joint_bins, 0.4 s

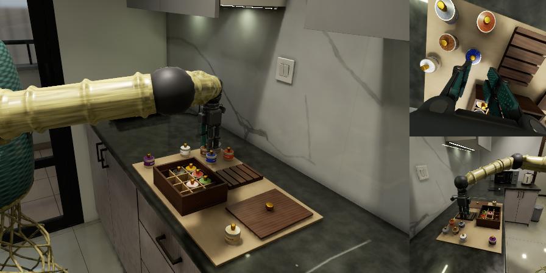R joints 99 10 73 79 102 77 -131, 810 129 118, 0 -1 -100, 28 -96 0, 36. Torso joints 718. Base. Camera 459 -1013 656, 26 88 -39, 96 -27 3

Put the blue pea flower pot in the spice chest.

123 118 128 112 128 128 123 82 128 128 128 128
